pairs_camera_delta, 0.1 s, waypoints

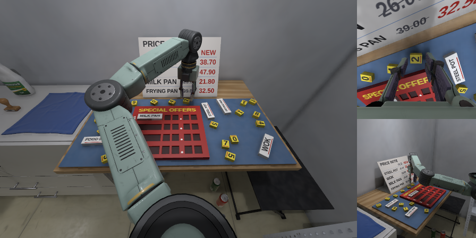R 44 -122 674, 0 70 72, 94 24 -24, 42. Base. Head 4 46. Camera 459, 0 -70 -72

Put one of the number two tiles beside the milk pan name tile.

position x=+0 y=+13 z=+13 rotation rx=+0.0 ry=-0.1 rz=-0.1 | base forward=+0 left=+0 turn_left=+0.0 | head pan=+0.3 tilt=-0.1
